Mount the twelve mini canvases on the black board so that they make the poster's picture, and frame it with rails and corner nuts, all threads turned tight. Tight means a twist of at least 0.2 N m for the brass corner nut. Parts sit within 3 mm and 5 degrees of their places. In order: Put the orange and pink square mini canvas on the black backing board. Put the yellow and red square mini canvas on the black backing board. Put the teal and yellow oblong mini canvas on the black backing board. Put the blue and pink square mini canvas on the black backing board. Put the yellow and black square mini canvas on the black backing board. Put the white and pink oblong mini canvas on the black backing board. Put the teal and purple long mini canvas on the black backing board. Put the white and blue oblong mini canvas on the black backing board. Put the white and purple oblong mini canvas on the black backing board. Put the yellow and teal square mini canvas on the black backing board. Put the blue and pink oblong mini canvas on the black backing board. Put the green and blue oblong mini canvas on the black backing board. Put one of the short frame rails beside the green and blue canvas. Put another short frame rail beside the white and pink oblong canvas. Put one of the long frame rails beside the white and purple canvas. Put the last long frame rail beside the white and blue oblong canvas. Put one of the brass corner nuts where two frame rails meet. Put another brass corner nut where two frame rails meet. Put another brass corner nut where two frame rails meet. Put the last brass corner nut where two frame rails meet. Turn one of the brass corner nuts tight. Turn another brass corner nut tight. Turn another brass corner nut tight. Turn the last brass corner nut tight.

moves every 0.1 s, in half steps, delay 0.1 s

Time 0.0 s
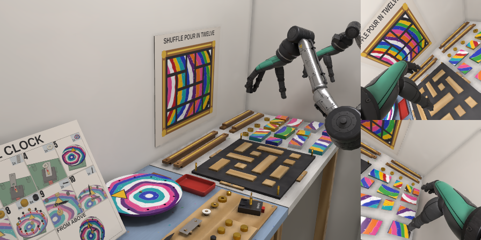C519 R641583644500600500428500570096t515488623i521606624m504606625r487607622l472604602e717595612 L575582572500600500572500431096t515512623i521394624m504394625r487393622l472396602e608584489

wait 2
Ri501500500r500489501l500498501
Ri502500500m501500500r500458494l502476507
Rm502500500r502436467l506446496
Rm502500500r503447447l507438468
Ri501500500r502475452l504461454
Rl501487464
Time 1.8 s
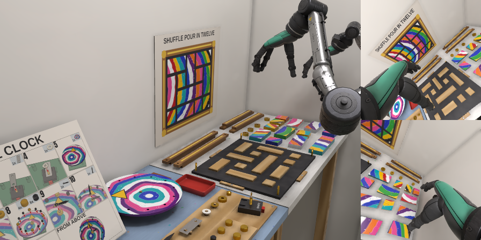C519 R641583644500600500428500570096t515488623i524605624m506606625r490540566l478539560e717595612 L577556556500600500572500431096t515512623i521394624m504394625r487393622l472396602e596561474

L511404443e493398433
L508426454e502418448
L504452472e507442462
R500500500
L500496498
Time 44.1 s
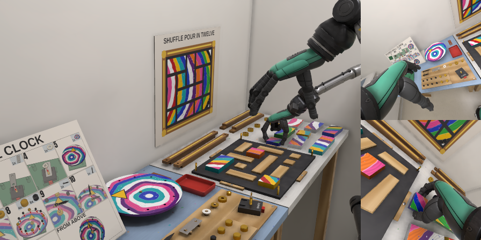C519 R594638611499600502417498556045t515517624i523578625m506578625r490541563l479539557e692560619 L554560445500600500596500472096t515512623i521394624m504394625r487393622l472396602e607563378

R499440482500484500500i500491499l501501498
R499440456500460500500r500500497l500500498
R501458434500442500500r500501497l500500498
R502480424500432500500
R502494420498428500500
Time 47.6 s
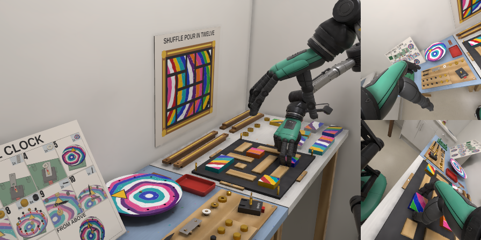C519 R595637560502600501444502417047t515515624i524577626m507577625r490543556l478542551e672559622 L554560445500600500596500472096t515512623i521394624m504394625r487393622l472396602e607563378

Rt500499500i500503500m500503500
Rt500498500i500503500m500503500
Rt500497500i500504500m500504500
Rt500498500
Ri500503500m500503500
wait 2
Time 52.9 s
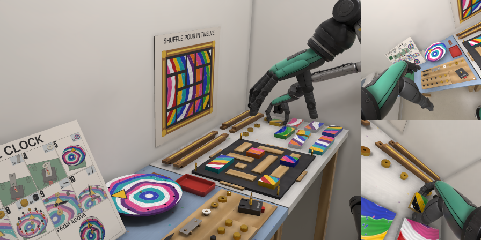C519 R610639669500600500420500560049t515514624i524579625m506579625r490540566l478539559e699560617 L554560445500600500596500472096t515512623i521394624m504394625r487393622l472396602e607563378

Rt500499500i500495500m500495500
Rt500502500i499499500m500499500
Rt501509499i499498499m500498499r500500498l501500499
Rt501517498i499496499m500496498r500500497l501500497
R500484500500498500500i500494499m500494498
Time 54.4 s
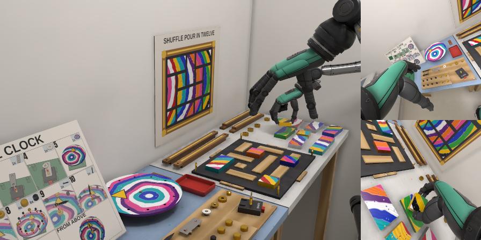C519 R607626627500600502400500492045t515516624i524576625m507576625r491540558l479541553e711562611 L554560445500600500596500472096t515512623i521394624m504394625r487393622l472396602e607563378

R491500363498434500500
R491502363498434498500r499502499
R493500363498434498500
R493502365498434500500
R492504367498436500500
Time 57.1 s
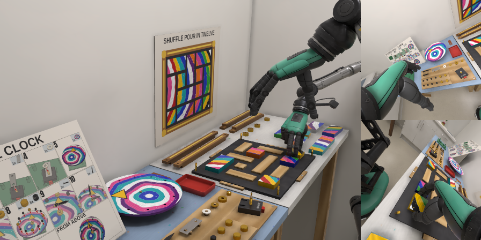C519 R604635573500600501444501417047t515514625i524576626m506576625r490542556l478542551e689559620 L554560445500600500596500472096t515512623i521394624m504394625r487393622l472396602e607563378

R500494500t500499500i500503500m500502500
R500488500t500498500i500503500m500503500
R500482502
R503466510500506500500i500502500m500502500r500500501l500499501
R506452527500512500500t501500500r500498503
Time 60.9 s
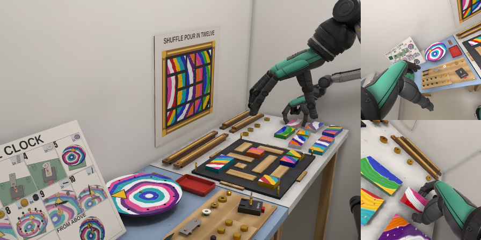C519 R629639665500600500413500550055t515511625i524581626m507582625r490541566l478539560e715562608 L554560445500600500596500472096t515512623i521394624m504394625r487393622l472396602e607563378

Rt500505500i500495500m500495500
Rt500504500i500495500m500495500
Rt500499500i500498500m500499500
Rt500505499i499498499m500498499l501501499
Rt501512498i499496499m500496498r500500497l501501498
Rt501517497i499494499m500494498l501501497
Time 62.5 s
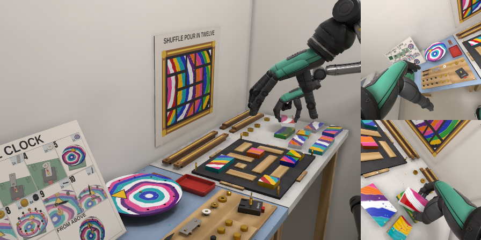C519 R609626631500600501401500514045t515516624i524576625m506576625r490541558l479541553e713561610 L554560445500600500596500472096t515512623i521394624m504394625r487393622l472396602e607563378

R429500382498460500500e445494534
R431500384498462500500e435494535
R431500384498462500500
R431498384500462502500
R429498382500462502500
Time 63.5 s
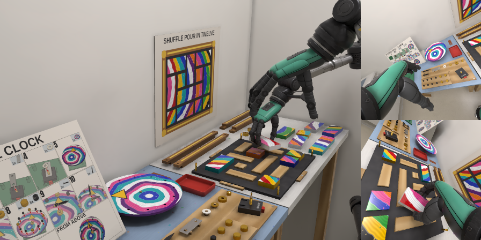C519 R572626572500600502415501448045t515516624i524576625m506576625r490542556l478542551e665556622 L554560445500600500596500472096t515512623i521394624m504394625r487393622l472396602e607563378

R431500384500462500500
R429500386500462502500
R429498386500462502500
R431500386500464502500
R443514407500470502500e410516443
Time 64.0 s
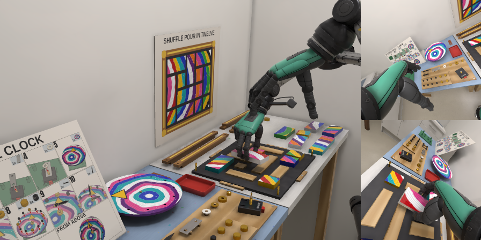C519 R555626542500600502437502422045t515516624i524576625m506576625r490542556l478542551e632557611 L554560445500600500596500472096t515512623i521394624m504394625r487393622l472396602e607563378

R464534443498482502500e443520457
R484538477498492502500
R496522496
R500506502
R500500504
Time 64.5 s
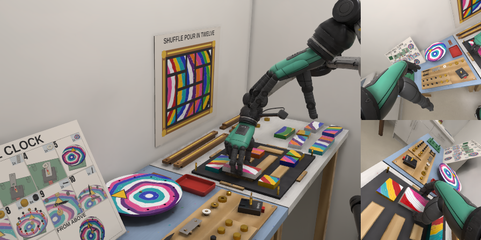C519 R550632534500600501445501417045t515516624i524576625m506576625r490542556l478542551e624561605 L554560446500600500596500472096t515512623i521394624m504394625r487393622l472396602e607563378

hold
hold
hold
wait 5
R500502502500498498500
R498504504500496496500
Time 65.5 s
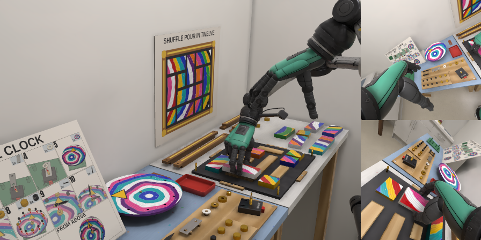C519 R550632535499600501445501417045t515516624i524576625m506576625r490542556l478542551e625561605 L554560445500600500596500472096t515512623i521394624m504394625r487393622l472396602e607563378

R498508502
R500512500
R500516500
R500514500
R500510500
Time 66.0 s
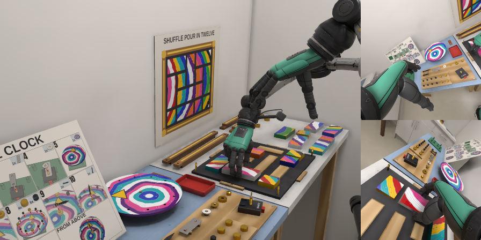C519 R549635535501600501446502416045t515516624i524576625m506576625r490542556l478542551e624563604 L554560445500600500596500472096t515512623i521394624m504394625r487393622l472396602e607563378

hold
R502504502
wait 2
Rt500507499i500496499m500496499
Rt499500500i500500501m500499500
Rt500499500i500501500m500501500
Rt500498500i500501500m500502500
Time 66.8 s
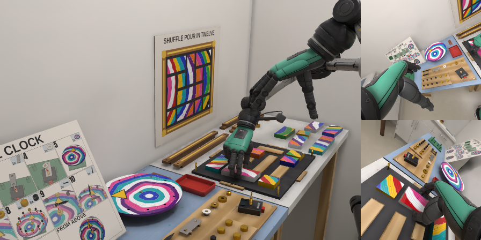C519 R549636535501600501446502416048t515515624i524578626m506577625r490542556l478542551e624563604 L554560445500600500596500472096t515512623i521394624m504394625r487393622l472396602e607563378

Rt500498500i500502500m500502500
Rt500497500i500502500m500502500
Ri500503500m500502500
Ri500502500
Rr500499502l500499501
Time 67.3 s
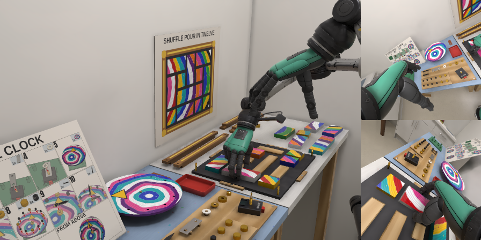C519 R550636535501600501446502416054t515512624i524581625m506581625r490542556l478542551e624563604 L554560445500600500596500472096t515512623i521394624m504394625r487393622l472396602e607563378

Rm500501500r500499504l500500503
Rr500499507l500499503
Rl501498506
R502482500r500500504
R506452504500498500500r500499503l500500503
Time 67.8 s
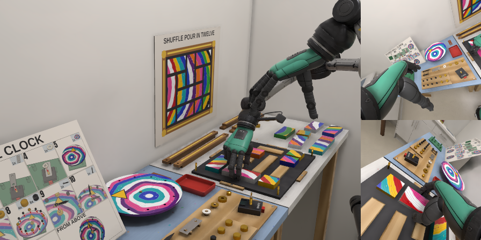C519 R550635535501600501446502416055t515512624i524582626m506581625r490541563l478539557e624563604 L554560445500600500596500472096t515512623i521394624m504394625r487393622l472396602e607563378

R528440522500486500500r500500502l500500502
R562454551500468500500r500500502e555486542
R593476573500456500500e578498552
R604490582500448500500l501500501e588504551
R608498585498446500500e589504543
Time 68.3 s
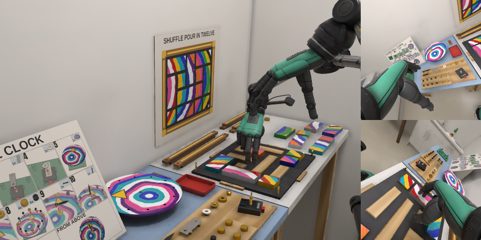C519 R566626548499600502471502404055t515512624i524582626m506582625r490540566l478539559e639560615 L554560445500600500596500472096t515512623i521394624m504394625r487393622l472396602e607563378

R610500585498444498500
R610500585500444498500
R610500585500446498500
R610502585500446498500
R610500585500444498500
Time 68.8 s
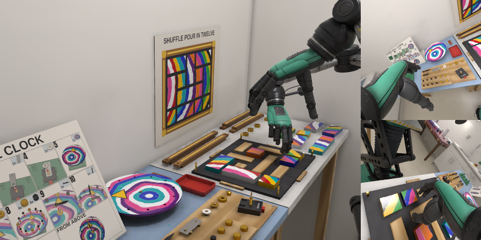C519 R593626569498600501518501402055t515512624i524582626m506582625r490540566l479539560e662561622 L554560445500600500596500472096t515512623i521394624m504394625r487393622l472396602e607563378

R610500585500444498500
R610500585502446496500
R608502585502446496500
R608500587500444498500
R608504587500444498500
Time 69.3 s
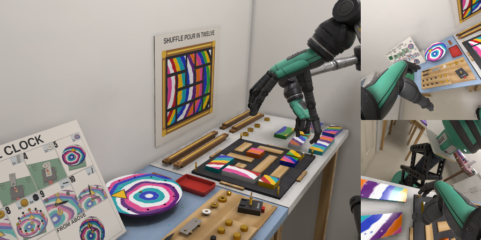C519 R621626591498600500562502421055t515512624i524582626m506582625r490540566l479539560e682559622 L554560445500600500596500472096t515512623i521394624m504394625r487393622l472396602e607563378

R606512583500448498500
R585528565502458498500
R551546538502474496500
R521546516
R504528504
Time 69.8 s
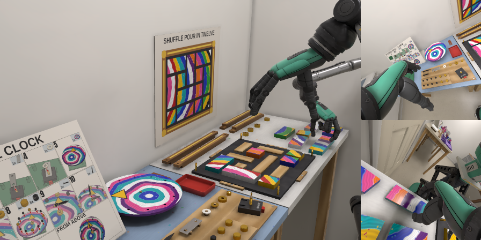C519 R638634604499600500582501443055t515512624i524582626m506582625r490540566l479539560e693557619 L554560445500600500596500472096t515512623i521394624m504394625r487393622l472396602e607563378

hold
R500500500500500500500
hold
hold
hold
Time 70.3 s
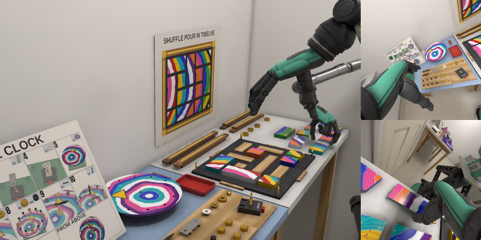C519 R638635604499600500582501443055t515512624i524582626m506582625r490540566l479539560e692558620 L554560445500600500596500472096t515512623i521394624m504394625r487393622l472396602e607563378

R502516500t500499500i499501500m500501500
R502528498500498500500
R502524498i500501500
R500510498
hold
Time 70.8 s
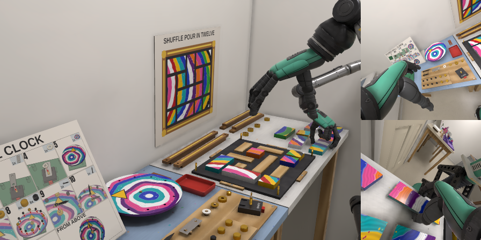C519 R638639604499600500583501444056t515511624i524583626m506582625r490540566l479539560e691558620 L554560445500600500596500472096t515512623i521394624m504394625r487393622l472396602e607563378

hold
hold
Rt500505500i500495500m500495500
hold
Rt500505500i500495500m500495500
Rt500504500i500495500m500495500
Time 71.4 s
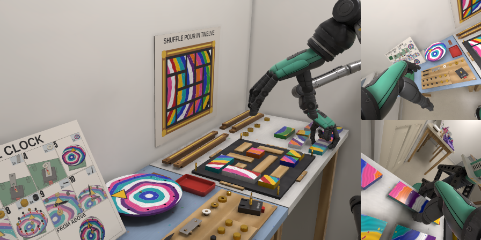C519 R638639604499600500583501444048t515515624i524578626m506578625r490540566l479539560e691558620 L554560445500600500596500472096t515512623i521394624m504394625r487393622l472396602e607563378

Rt500499500i500494500m500499500
Rt500502500i500499500m500499500
Rt501509499i499498499m500497499r500500498l500500498
Rt501516498i499496499m500494498r500500497
R500484500t501516498i499494499l501500497
R496456498i499492499m500492498r500500497
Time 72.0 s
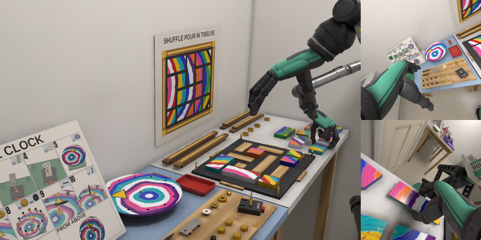C519 R638638604499600500583501444045t515516624i524577625m506577625r490540564l479539557e691558620 L554560445500600500596500472096t515512623i521394624m504394625r487393622l472396602e607563378

R479436484r500500497l501501498
R451438464l500500498
R422456444r500500497l500500498
R401480430i500492499l500500498e396510518
R394496423
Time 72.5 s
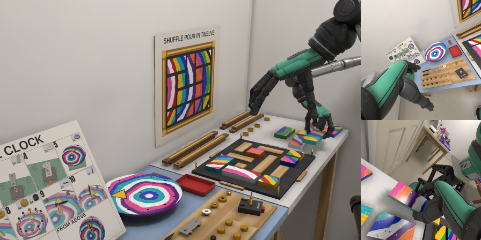C519 R624626594499600500583501444045t515516624i524576625m507576625r490540560l479540554e679559622 L554560445500600500596500472096t515512623i521394624m504394625r487393622l472396602e607563378

R392498421t500515498r500501497l500501498
R394500419
R396500420
R394502421500498502500i499493499r500501499l500501499e378506464
R392502421e381504455
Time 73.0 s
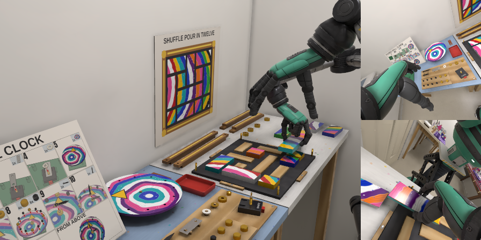C519 R597626574500600501583501445045t515516624i524576625m507576625r490541557l478541552e647562618 L554560445500600500596500472096t515512623i521394624m504394625r487393622l472396602e607563378

R394502421e384506443
R396506422t502515498r500501499l500501499e395512436
R415516437e418514439
R449536462e449520456
R477540484
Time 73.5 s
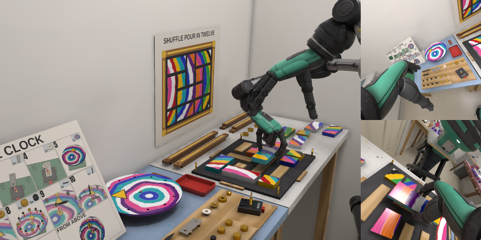C519 R574629557500600501583501445045t515516624i524576625m507576625r490542556l478542551e623564603 L554560445500600500596500472096t515512623i521394624m504394625r487393622l472396602e607563378

hold
R500508502
hold
hold
hold
R500508500
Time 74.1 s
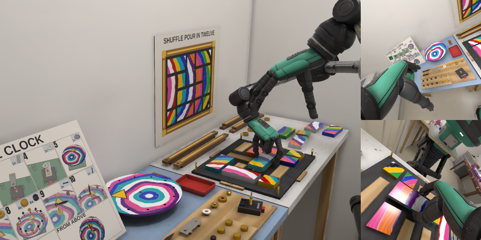C519 R574632556499600501583501445045t515516624i524576625m507576625r490542556l478542551e622566602 L554560445500600500596500472096t515512623i521394624m504394625r487393622l472396602e607563378

R498518498500498502500
R500520498
R500516500
hold
R500504500
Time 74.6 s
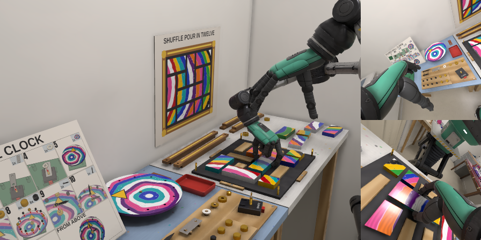C519 R573636556498600501584502446045t515516624i524576625m507576625r490542556l478542551e622568602 L554560445500600500596500472096t515512623i521394624m504394625r487393622l472396602e607563378

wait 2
Rt500511498i500495499m499495499
Rt500504500i500498500m500498500
Rt500499500i500501500m500501500
Rt500499500i500501500m500501500
Rt500498500i500502500m500502500
Rt500498500i500502500m500502500
Rt500497500i500503500m500503500
Ri500503500m500503500
hold
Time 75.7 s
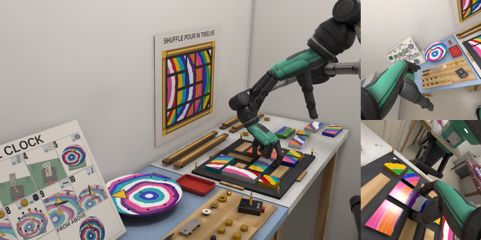C519 R573636556498600501584502446054t515511624i524581625m506581625r490542556l478542551e622568602 L554560445500600500596500472096t515512623i521394624m504394625r487393622l472396602e607563378

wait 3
R500494502
R504468504
R511442513r500499502l501499502
R535442545r500499504l500499502e539468539
R560462579500498498500t500501500l501498505e568472555
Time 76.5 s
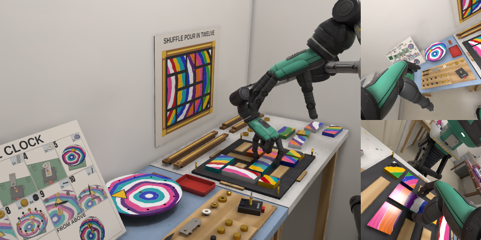C519 R575629558498600501584502446055t515511624i524581625m506581625r490542557l478542552e626564606 L554560445500600500596500472096t515512623i521394624m504394625r487393622l472396602e607563378

R578482600500496498500r500499506l501497504e589482561
R584494607500496498500l501498505e600490556
R588500609500496498500r500499505l500499504e599494546
R586500607500494498500r500500502e601492538
R586500607500494498500r500500502e602488530
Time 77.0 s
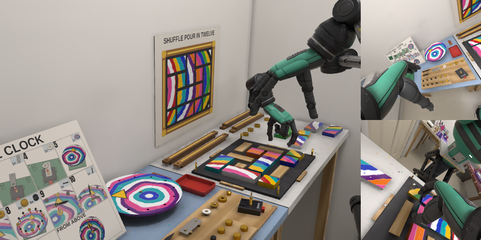C519 R595625584498600501586502448054t515512624i524581625m506581625r490540564l479539558e651560619 L554559446500600500596500472096t515512623i521394624m504394625r487393622l472396602e607563378

R586502609500496498500
R584508607500496498500
R579518598500496498500
R553536566
R527550534502498498500
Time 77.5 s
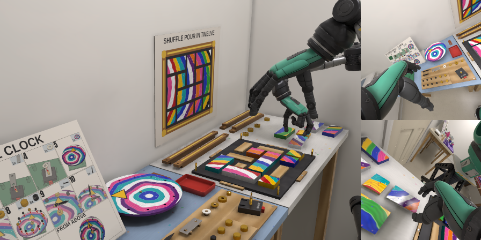C519 R615628609498600500587501451054t515512624i524581625m506581625r490540566l478539559e672560622 L554559445500600500596500472096t515512623i521394624m504394625r487393622l472396602e607563378

R507538511
R502516502
hold
R502502500
hold
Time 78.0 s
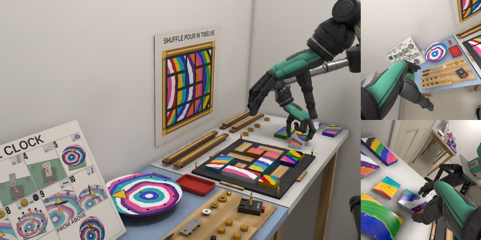C519 R617634612499600501588501452054t515512624i524581625m506581625r490540566l478539559e671561622 L554560445500600500596500472096t515512623i521394624m504394625r487393622l472396602e607563378

R500500500
hold
hold
R500514498t500499500i500501500m500501500
R500528498
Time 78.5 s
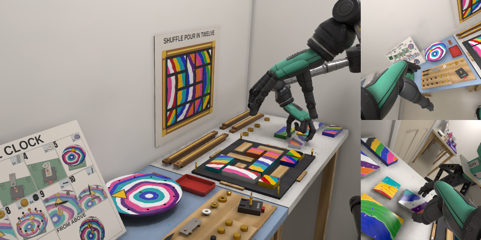C519 R617635612499600501588501452055t515512624i524581625m506582625r490540566l478539559e671561622 L554560445500600500596500472096t515512623i521394624m504394625r487393622l472396602e607563378

R500524500
R500510500
R500502500
hold
hold
Rt500505500i499495500m500495500
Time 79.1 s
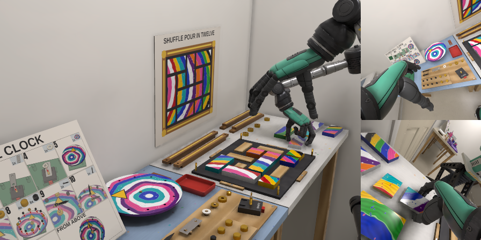C519 R617639612499600501588501452056t515511624i524582625m507582625r490540566l478539559e670562622 L554560445500600500596500472096t515512623i521394624m504394625r487393622l472396602e607563378

hold
Rt500505500i500495500m500495500
Rt500504500i500495500m500495500
Rt500501500i500499500m500499500
Rt500506499i500498499m500498499r500500499
Rt501513498i499496499m500496498r500500497l501501498
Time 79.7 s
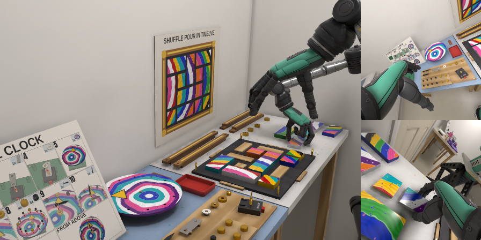C519 R617639612499600501588501452048t515515625i524577625m507577625r490540566l478539559e670562622 L554560445500600500596500472096t515512623i521394624m504394625r487393622l472396602e607563378

Rt501515497i499494499m500494498
R500482498t501514498r500500497l501501497
R498452496i500492499m499492499r500500497
R486436473l500500498
R467442435r500500497l500500498
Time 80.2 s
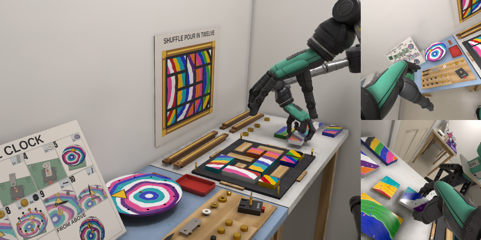C519 R616631610499600501588501452045t515516624i524577625m506577625r490540561l479540556e671560622 L554560446500600500596500472096t515512623i521394624m504394625r487393622l472396602e607563378

R450462402498506498500e448490498
R441482385498514498500t500514498r500500497l500501498
R439494381498530498500
R443502383498550498500r499501498l500501498
R448500398498568500500
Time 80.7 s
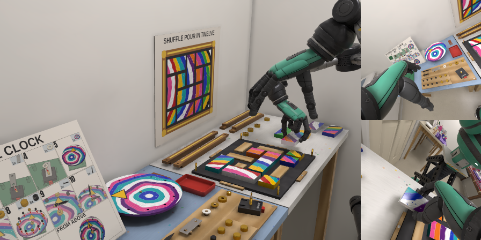C519 R602626582500600501577500436045t515516624i524577625m506577625r490540558l479541553e656561621 L554560445500600500596500472096t515512623i521394624m504394625r487393622l472396602e607563378

R460500419498578500500
R471498440498582502500m500493498r500501499l500501499e526496506
R479500456498582502500
R481498466498582502500
R484500471498582502500r500502499l500500499
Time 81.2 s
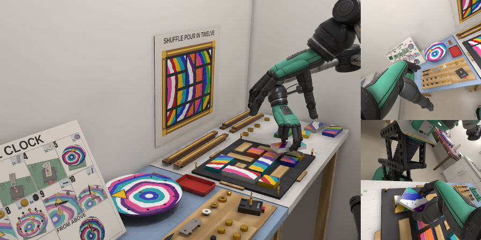C519 R594626567501600500518500402045t515516624i524577625m506577625r490542556l478542551e661561621 L554560445500600500596500472096t515512623i521394624m504394625r487393622l472396602e607563378

R484498471498582502500
R486500471498582502500
R484498471498580502500
R486498471498580502500
R486498471500578502500
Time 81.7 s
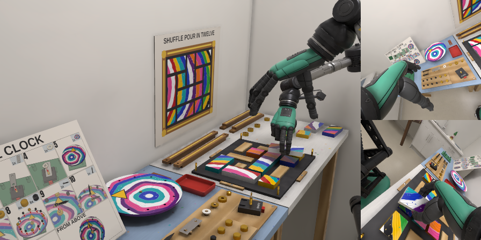C519 R590626559500600500449500414045t515516624i524576625m506577625r490543556l478542551e671560622 L554560445500600500596500472096t515512623i521394624m504394625r487393622l472396602e607563378

R488500471500576500500
R488500471500574500500e490500499
R486500471500574500500e470502498
R486500469500576502500e454508496
R484500469500578502500
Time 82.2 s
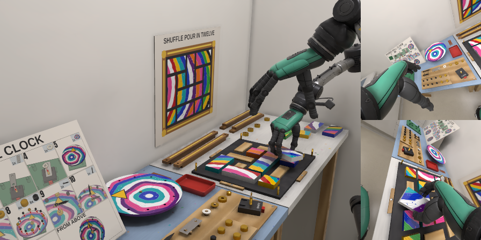C519 R587626552500600500407500464045t515516624i524576625m506577625r490543556l478542551e667561622 L554560445500600500596500472096t515512623i521394624m504394625r487393622l472396602e607563378

R482500471502580500500
R482500471502582500500
R484500469502582500500e379530460
R484500471504580500500e376532446
R486508473504572498500e390534439
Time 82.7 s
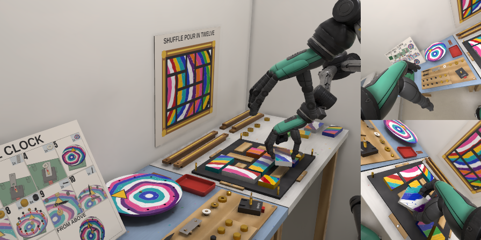C519 R583626544499600500406499533045t515516624i524576625m506577625r490543556l478542551e641568614 L554560445500600500596500472096t515512623i521394624m504394625r487393622l472396602e607563378

R489528481502552498500t502515498i499493499e428536448
R495542490502530500500e461532465
R500532498502512500500
hold
R500500502
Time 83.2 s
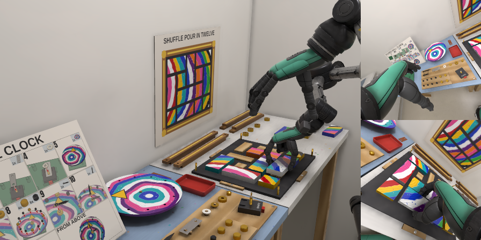C519 R582632541499600501417498556045t516516624i523577625m506576625r490543556l478542551e631574607 L554560445500600500596500472096t515512623i521394624m504394625r487393622l472396602e607563378

R500500500
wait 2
R500508500502500498500
R500516500502500496500
R500514500
R500506500t500514498
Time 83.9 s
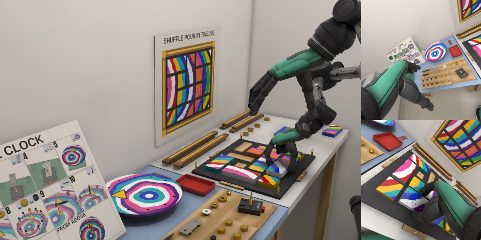C519 R581634541500600502417499556045t516516624i523577625m506576625r490543556l478542551e630575606 L554560445500600500596500472096t515512623i521394624m504394625r487393622l472396602e607563378

hold
hold
R502502500t500508500i500496500m500497500
R502500498t501500500i500501500m500500501
R502496498t500499500m500501500
R500492500t500499500i500502500m500502500
